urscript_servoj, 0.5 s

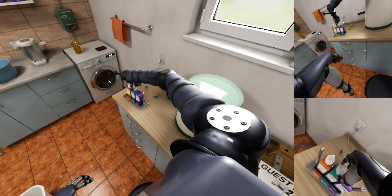R joints 69 35 -91 44 46 -65 99, 680 -462 155, 6 2 -100, 31 -95 0, 22, tips 13 20 125, 17 71 125, 6 44 69, -10 41 62, -21 40 56. L joints -21 14 0 126 53 -79 -33, 302 121 147, -18 -29 -94, -66 74 -10, 96, tips 15 12 123, 21 -106 124, 4 -106 125, -13 -107 122, -28 -104 102. Torso joints 925. Base. Head -44 47. Camera 108 -55 776, 49 -47 -73, -69 -72 0
servoj([1.2002, 0.6114, -1.5801, 0.7622, 0.8110, -1.1316, 1.7287]) # right
rq_move(196) # right
set_thumb([0.013, 0.020, 0.125]) # right
set_index([0.017, 0.071, 0.125]) # right
set_middle([0.006, 0.044, 0.069]) # right
set_ring([-0.010, 0.041, 0.062]) # right
set_little([-0.021, 0.040, 0.056]) # right
servoj([-0.3617, 0.2470, -0.0079, 2.1958, 0.9275, -1.3875, -0.5676]) # left
rq_move(0) # left
set_thumb([0.015, 0.012, 0.123]) # left
set_index([0.021, -0.106, 0.124]) # left
set_middle([0.004, -0.106, 0.125]) # left
set_ring([-0.013, -0.107, 0.122]) # left
set_little([-0.028, -0.104, 0.102]) # left
set_torso([0.925])
set_base([0.000, 0.000, 0.0000])
set_head([-0.7664, 0.8212])

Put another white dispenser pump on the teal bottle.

rq_move(255) # right
set_thumb([0.003, 0.038, 0.124]) # right
set_index([0.028, 0.053, 0.123]) # right
set_base([0.000, 0.000, -0.0002])
